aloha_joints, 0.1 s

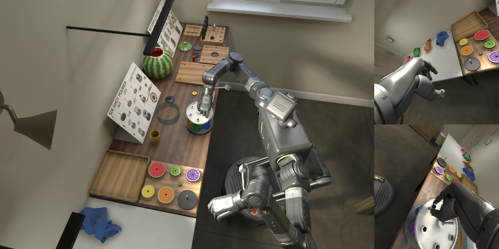R joints 96 75 -63 125 112 -74 -14, 382 -222 158, 0 -1 -100, 40 92 -1, 5, tips 15 30 124, 16 56 126, 7 45 63, -10 43 56, -22 41 51. L joints 127 70 -67 107 90 -103 36, 435 350 319, 0 0 -100, -100 0 0, 33, tips 15 -13 125, 15 -80 126, 6 -43 74, -10 -41 66, -22 -39 59. Torso joints 175. Base. Camera 567 596 1314, -5 -55 -83, -99 13 -3
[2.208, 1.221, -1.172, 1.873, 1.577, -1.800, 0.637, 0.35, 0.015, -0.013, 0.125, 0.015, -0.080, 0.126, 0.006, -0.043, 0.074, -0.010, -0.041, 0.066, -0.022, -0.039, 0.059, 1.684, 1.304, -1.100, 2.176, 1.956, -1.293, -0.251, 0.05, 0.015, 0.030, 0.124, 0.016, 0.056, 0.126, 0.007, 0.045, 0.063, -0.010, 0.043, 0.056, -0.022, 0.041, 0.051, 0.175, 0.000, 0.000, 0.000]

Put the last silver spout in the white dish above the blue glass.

[2.208, 1.221, -1.172, 1.872, 1.577, -1.800, 0.636, 0.35, 0.015, -0.013, 0.125, 0.015, -0.079, 0.126, 0.006, -0.043, 0.074, -0.010, -0.040, 0.065, -0.021, -0.039, 0.059, 1.669, 1.312, -1.106, 2.184, 1.946, -1.277, -0.258, 0.00, 0.018, 0.051, 0.117, 0.020, 0.036, 0.117, 0.007, 0.045, 0.063, -0.010, 0.043, 0.055, -0.021, 0.041, 0.051, 0.175, 0.000, 0.000, 0.000]
